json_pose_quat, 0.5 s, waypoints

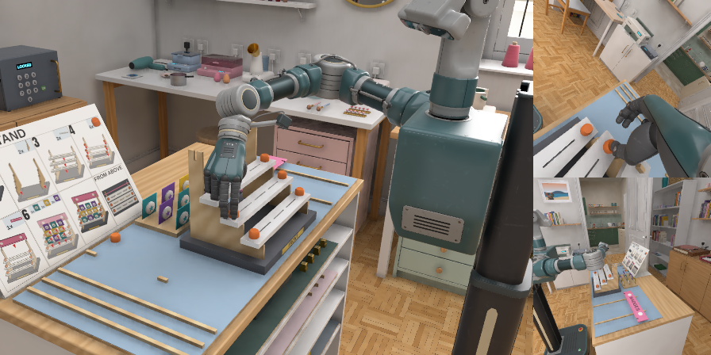R 417 139 144, 0 3 -100, -34 94 3, 30, tips 14 25 124, 24 69 125, 7 70 125, -10 40 66, -22 40 59. Base. Camera -58 938 624, 41 -82 -40, -89 -46 4
{"arm": {"position": [0.417, 0.139, 0.144], "rotation": [0.003, -0.171, 0.985, 0.015], "gripper": 0.030, "thumb": [0.014, 0.025, 0.124], "index": [0.024, 0.069, 0.125], "middle": [0.007, 0.070, 0.125], "ring": [-0.010, 0.040, 0.066], "little": [-0.022, 0.040, 0.059]}, "base": [0.000, 0.000, 0.000]}

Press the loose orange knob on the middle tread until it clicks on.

{"arm": {"position": [0.417, 0.139, 0.149], "rotation": [0.000, -0.172, 0.985, 0.016], "gripper": 0.032, "thumb": [0.016, 0.023, 0.125], "index": [0.024, 0.070, 0.125], "little": [-0.021, 0.040, 0.059]}}
